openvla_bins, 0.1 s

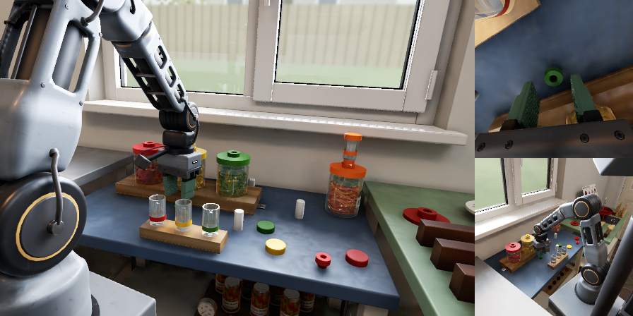R -145 84 717, -5 96 26, -85 -18 49, 44. Base. Camera 338, 5 -96 -27

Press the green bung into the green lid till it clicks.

128 128 128 128 128 128 118 128 128 128
